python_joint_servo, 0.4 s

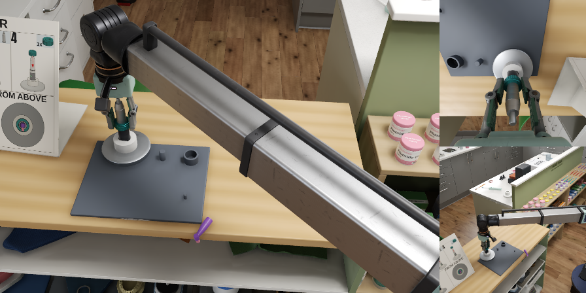R joints 41 95 259 259 0 -95 47, 790 -635 97, 0 0 -100, 100 4 0, 33. Torso joints 608. Camera 537 109 762, 4 -72 -70, -100 -7 2
arm.servo_j([0.709, 1.659, 0.259, 0.259, -0.002, -1.657, 0.824])
arm.gripper.move(0.033)
torso.move(0.608)

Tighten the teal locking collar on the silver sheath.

arm.servo_j([0.708, 1.659, 0.259, 0.259, -0.007, -1.654, 1.938])
arm.gripper.move(0.028)
